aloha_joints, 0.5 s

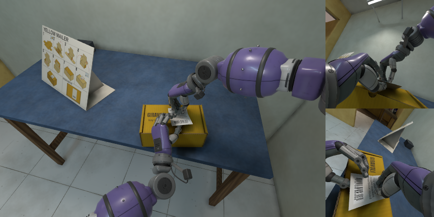R joints 102 29 -105 75 97 -42 -18, 559 -65 116, -7 -12 -99, 50 86 -13, 10, tips 15 34 125, 21 59 126, 4 60 126, -12 60 122. L joints 31 13 -60 87 -94 -56 153, 493 -45 130, 83 -49 -26, -52 -53 -67, 25, tips 17 -25 125, 21 -65 125, 4 -64 125, -12 -65 121. Torso joints 481. Base. Head 0 48. Camera 139 0 590, 67 0 -74, 0 -100 0
[0.535, 0.220, -1.044, 1.513, -1.632, -0.980, 2.678, 0.26, 0.017, -0.025, 0.125, 0.021, -0.065, 0.125, 0.004, -0.064, 0.125, -0.012, -0.065, 0.121, 1.776, 0.503, -1.838, 1.308, 1.698, -0.725, -0.309, 0.10, 0.015, 0.034, 0.125, 0.021, 0.059, 0.126, 0.004, 0.060, 0.126, -0.012, 0.060, 0.122, 0.481, 0.000, 0.000, 0.000, 0.001, 0.836]

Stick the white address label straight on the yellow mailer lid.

[0.557, 0.288, -1.057, 1.539, -1.629, -0.915, 2.739, 0.20, 0.015, -0.030, 0.124, 0.022, -0.064, 0.125, 0.004, -0.065, 0.125, -0.012, -0.066, 0.121, 1.770, 0.500, -1.839, 1.300, 1.699, -0.726, -0.314, 0.15, 0.016, 0.034, 0.125, 0.021, 0.065, 0.127, 0.004, 0.062, 0.126, -0.013, 0.060, 0.122, 0.480, 0.000, 0.000, 0.000, 0.002, 0.836]
